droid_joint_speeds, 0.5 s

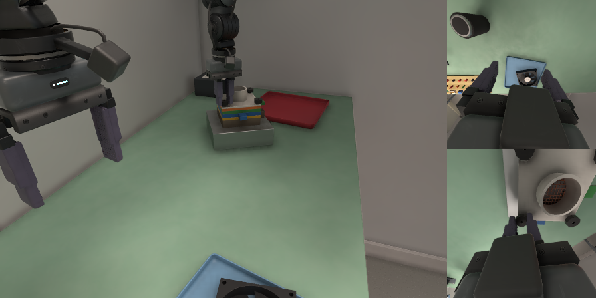R joints 91 29 -128 108 -53 -10 -159, 396 -165 152, 0 0 -100, -58 -81 0, 24. L joints -59 86 43 139 -81 -13 135, 251 390 269, 0 0 -100, 0 -100 0, 94. Torso joints 742. Base. Camera -49 531 453, 47 -73 -50, -84 -54 -2

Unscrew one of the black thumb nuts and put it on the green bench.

[0.03, 0.01, 0.00, 0.03, -0.01, 0.01, -0.07, 1.00, 0.00, 0.00, 0.00, 0.00, 0.00, 0.00, 0.00, 0.00, 0.000, 0.000, 0.000, 0.000]
